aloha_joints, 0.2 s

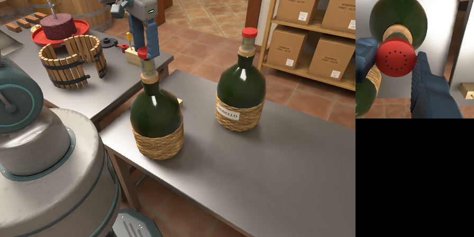R joints -14 3 129 8 48 -2, 378 113 408, -3 10 -99, -17 98 11, 47. Torso joints 209. Camera 140 -505 745, 35 63 -69, 85 -53 -6
[-0.242, 0.049, 2.260, 0.145, 0.837, -0.030, 0.52, 0.209]

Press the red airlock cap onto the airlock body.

[-0.240, 0.049, 2.264, 0.145, 0.834, -0.033, 0.42, 0.209]
